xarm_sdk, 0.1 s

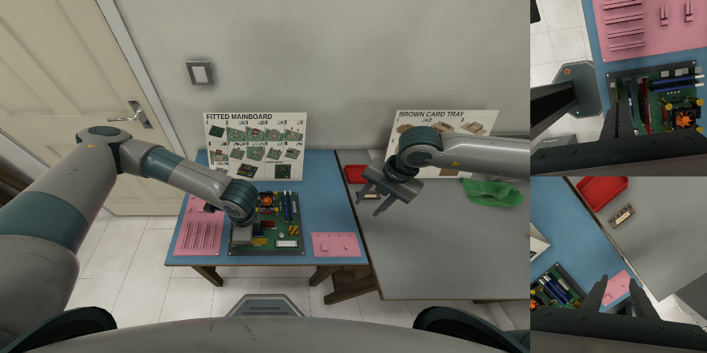R 435 -332 173, 0 0 -100, -71 -71 0, 50. L 360 57 88, 0 0 -100, 100 0 0, 3. Base. Head 0 52. Camera 131 -2 720, 61 0 -79, 0 -100 0
right.set_servo_cartesian([435.2, -332.0, 173.0, -179.9, -0.1, -45.0])
right.set_gripper_position(331)
left.set_servo_cartesian([359.7, 57.2, 88.5, 179.8, -0.2, 90.1])
left.set_gripper_position(21)
base.move(0.0, 0.0, 0.0)
head.move(-0.1, 51.9)

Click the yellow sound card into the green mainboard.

right.set_servo_cartesian([435.2, -331.9, 172.8, -179.9, -0.1, -45.0])
left.set_servo_cartesian([359.7, 57.3, 88.8, 179.8, -0.2, 90.1])
left.set_gripper_position(83)
base.move(-0.1, 0.0, 0.0)
